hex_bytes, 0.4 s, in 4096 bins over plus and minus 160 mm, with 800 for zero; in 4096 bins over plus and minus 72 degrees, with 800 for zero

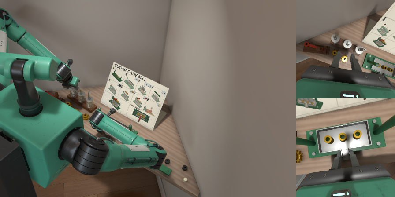R -112 1413 1129, 23 91 36, 85 0 -53, 27. L -328 1258 1320, 15 90 40, 94 0 -35, 33. Base. Camera 1443, 6 71 71, 100 -8 0

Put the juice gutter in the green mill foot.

8068027FE7F77FB807A06800800800800800800B45800800800
